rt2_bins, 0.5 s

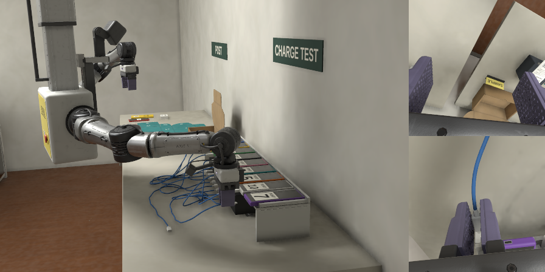R 302 -854 129, 0 1 -100, 26 97 0, 12. L 330 207 347, 0 0 -100, 0 100 0, 94. Base. Camera -262 -1971 613, 40 89 -23, 91 -42 -3

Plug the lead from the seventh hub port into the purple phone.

0 130 125 128 128 128 129 255 128 128 128 128 128 128 0 128 128 128
